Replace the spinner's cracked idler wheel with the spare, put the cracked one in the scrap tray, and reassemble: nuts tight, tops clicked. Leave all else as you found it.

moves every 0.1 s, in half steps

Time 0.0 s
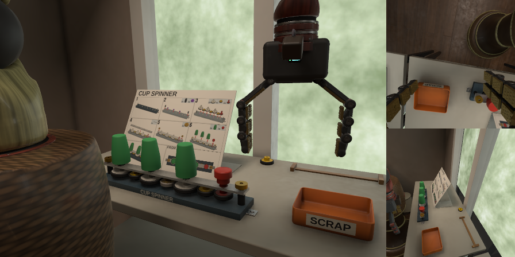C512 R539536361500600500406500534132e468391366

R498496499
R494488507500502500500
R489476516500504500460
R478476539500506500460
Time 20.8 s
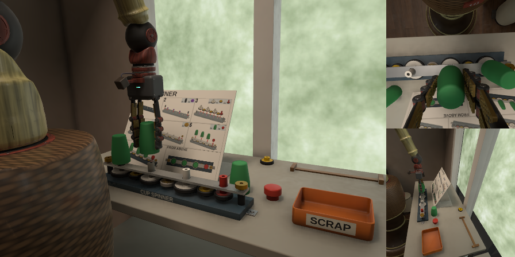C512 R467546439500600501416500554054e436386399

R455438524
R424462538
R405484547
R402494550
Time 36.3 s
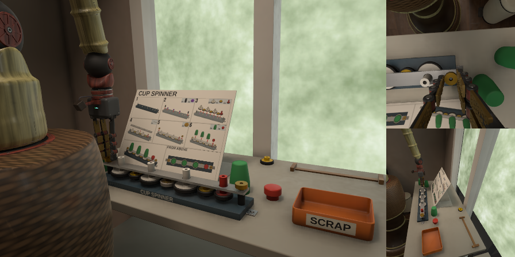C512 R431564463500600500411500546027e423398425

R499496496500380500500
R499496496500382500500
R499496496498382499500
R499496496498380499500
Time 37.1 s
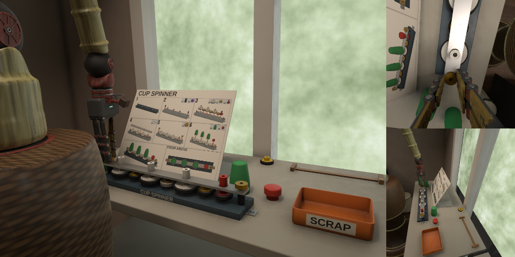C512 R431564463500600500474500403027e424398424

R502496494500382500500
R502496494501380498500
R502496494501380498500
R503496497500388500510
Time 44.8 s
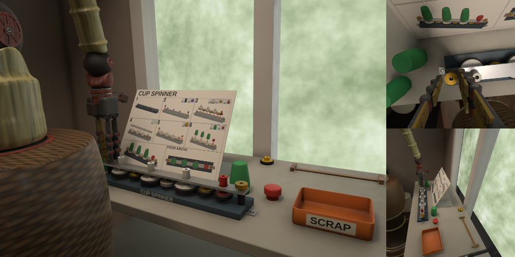C512 R430563462500600500581500441036e423398423

hold
R501498498500548500500
R501498498500596500500
R502498499502616501500
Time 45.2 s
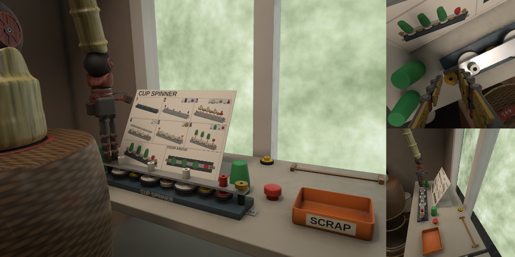C512 R430563463500600500546500411036e423398424

R502496499502618501500
R501496496500616500500
R501496496500616500500
R501498498500616500500
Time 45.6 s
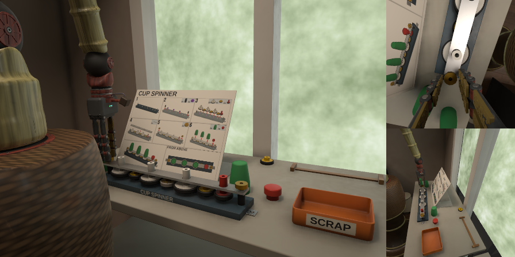C512 R430563462500600500462500408036e423398423

R501498498500616500500
R502498499499616502500
R502496499499618502500
R503496497500618500500
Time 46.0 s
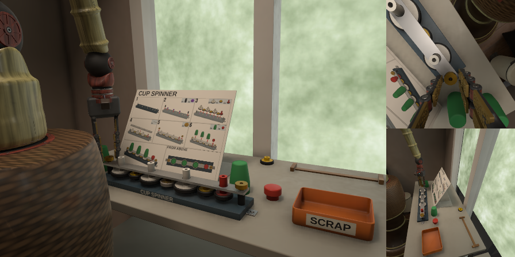C512 R431563463500600500404500471036e423398423

R501496496500616500500
R501498498500616500500
R501498498500616500500
R501498498500616500500
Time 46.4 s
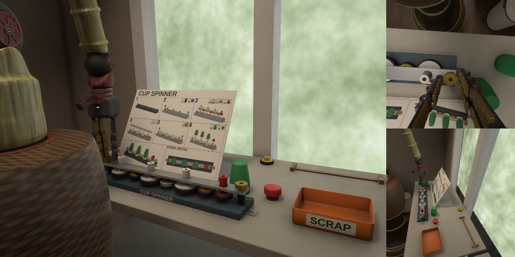C512 R431563463500600500416500554036e423398424

R501496498500618500500
R501496498500618500500
R502496499500616500500
R503498497500616500500
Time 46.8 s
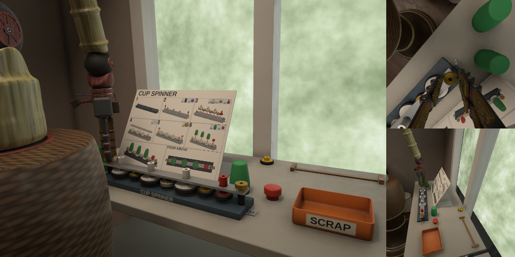C512 R431563463500600500488500599036e423398424

R501498496502616501500
R501496498502616501500
R501496498500618500500
R501498498500618500500
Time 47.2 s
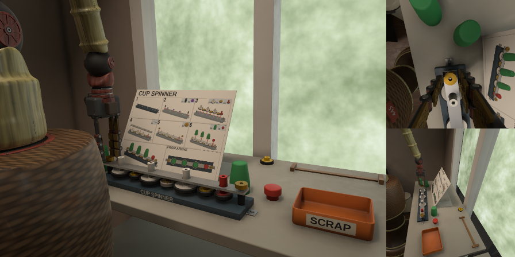C512 R431563463500600500569500573036e423398423

R501498498500608500487
R501496498500568500500
hold
hold
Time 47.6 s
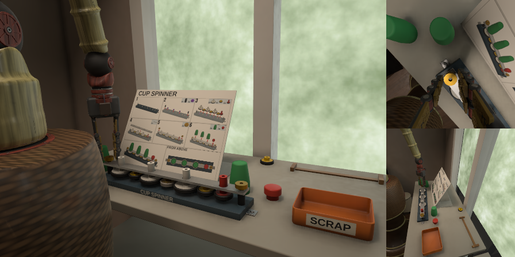C512 R431563463500600500592500539031e423398423

R501498496500500500500
R502498499
hold
R502498499500500500494
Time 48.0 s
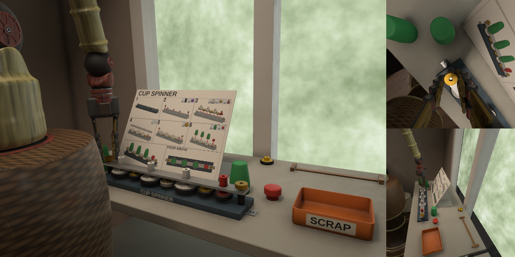C512 R430563463500600499592500539027e423398423

R502498499500492500500
R502498499502452501500
R502498499502408501500
R502498499500386500500
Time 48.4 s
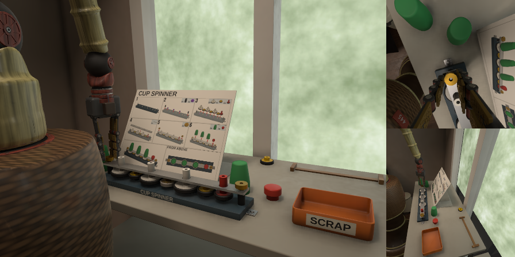C512 R430563462500600500566500575027e423398423

R502498499501380498500
R502498499500380500500
R502498499502382501500
R502498499502382501500
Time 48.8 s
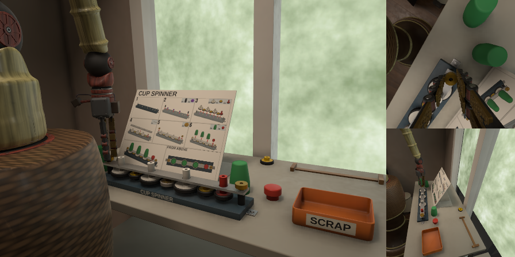C512 R431563462500600500484500599027e423398423

R502498501500382500500
R502498501500382500500
R502498501502382501500
R502498501502382501500
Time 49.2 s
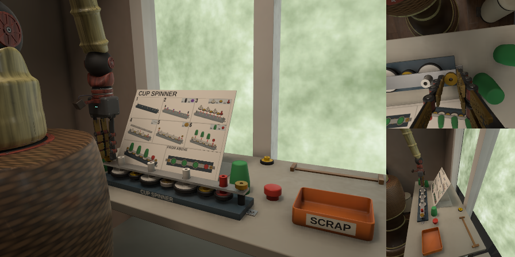C512 R431563462500600500414500551027e423398423

R502498501502382501500
R502496501502382501500
R500496500502384501500
R500496500500384500500
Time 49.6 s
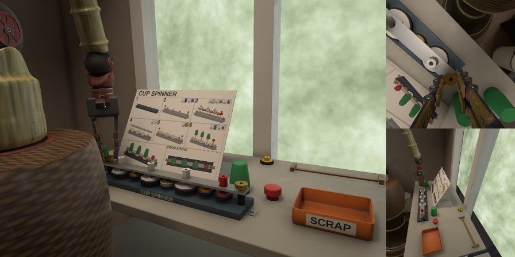C512 R431563462500600500406500466027e423398423

R500496500500382500500
R501496498502382501500
R501496498502384501500
R501496498500384500500
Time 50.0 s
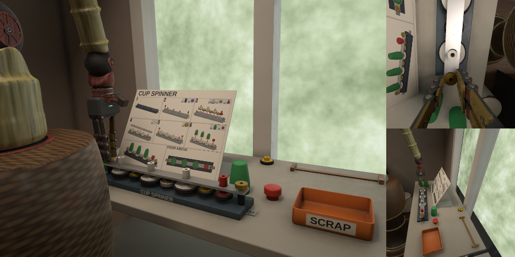C512 R431563463500600500465500406027e423398423

R501496498500382500500
R501496498500382500500
R501496498500384500500
R501496496502384501500
